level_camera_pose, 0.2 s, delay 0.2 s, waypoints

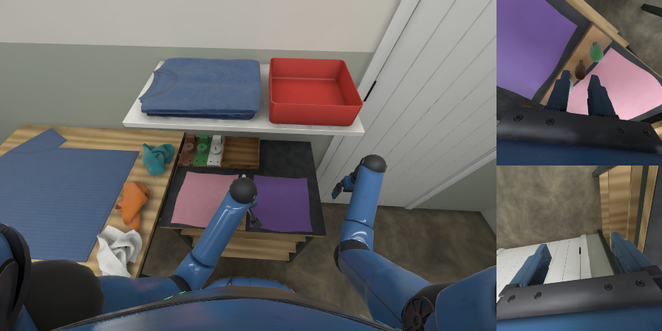R 421 772 392, 0 100 0, -100 0 5, 94. L -27 710 308, -7 98 19, -94 0 -34, 30. Head 3 54. Camera 794, 0 81 58, 100 0 0
R605693348500600500400500505094 L493678327493598519406500466030 E500500

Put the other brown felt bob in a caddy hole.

R605693348500600500400500504094 L493683327493598519406500465030 E501500
